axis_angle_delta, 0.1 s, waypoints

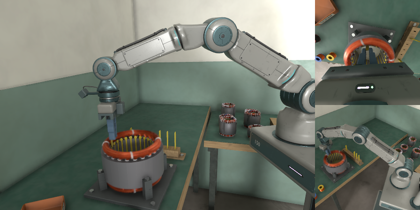R 724 -33 179, 1 0 -100, -19 -98 0, 9. Base. Camera 650 639 459, -12 -96 -27, -99 13 -4

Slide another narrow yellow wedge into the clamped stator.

position: 0.0 0.0 -1.8; gripper: 0.0
base: 0.0 0.0 0.0
